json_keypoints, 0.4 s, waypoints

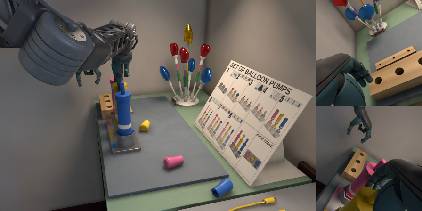R 399 27 974, 1 1 -100, 10 100 1, 58, tips 15 10 124, 24 84 126, 6 84 125, -10 40 66. L 297 353 895, -1 0 -100, -98 -18 1, 61, tips 15 -9 125, 23 -84 126, 6 -85 126, -10 -40 66. Base. Camera 281 -913 1285, 25 89 -38, 96 -27 -1
{"right": {"points": [397.4, 25.9, 1094.4, 394.9, -11.7, 973.9, 402.6, 66.3, 974.9], "thumb": [14.9, 10.2, 124.5], "index": [23.9, 83.6, 125.5], "middle": [6.4, 83.5, 125.3], "ring": [-9.8, 40.0, 65.8]}, "left": {"points": [298.1, 353.6, 1014.6, 257.7, 345.8, 894.8, 337.2, 360.3, 894.3], "thumb": [15.0, -8.7, 124.6], "index": [23.4, -84.5, 125.5], "middle": [6.1, -84.5, 125.7], "ring": [-9.9, -40.1, 65.9]}, "base": [0.0, 0.0, 0.000]}

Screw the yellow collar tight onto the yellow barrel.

{"right": {"points": [398.3, 28.4, 1095.4, 424.9, 0.1, 975.3, 371.7, 58.0, 975.6], "thumb": [14.8, 10.4, 124.5], "index": [23.8, 84.2, 125.5], "middle": [6.4, 83.7, 125.3], "ring": [-9.8, 39.8, 65.4]}, "left": {"points": [297.7, 354.6, 1014.9, 257.3, 346.7, 895.2, 336.7, 361.2, 894.6], "thumb": [15.3, -8.3, 124.5], "index": [24.4, -84.8, 125.5], "middle": [6.0, -85.3, 125.7], "ring": [-9.9, -40.2, 65.7]}, "base": [-0.3, -0.1, 0.000]}
